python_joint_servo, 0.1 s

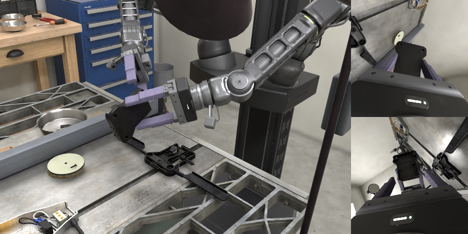R joints 35 55 61 102 111 -3 106, 663 72 179, 56 77 -31, -43 -6 -90, 96. L joints 31 38 27 97 82 28 149, 714 124 157, 70 -65 -28, 40 4 91, 76. Torso joints 554. Camera 1210 740 567, -63 -61 -47, -70 71 2
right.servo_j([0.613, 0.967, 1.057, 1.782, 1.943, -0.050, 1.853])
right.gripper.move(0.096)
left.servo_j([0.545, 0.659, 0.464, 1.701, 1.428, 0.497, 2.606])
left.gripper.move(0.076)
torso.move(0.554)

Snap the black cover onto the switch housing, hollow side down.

right.servo_j([0.766, 1.161, 1.323, 1.767, 2.018, -0.341, 1.615])
left.servo_j([0.546, 0.662, 0.464, 1.701, 1.431, 0.497, 2.602])
left.gripper.move(0.066)
torso.move(0.555)
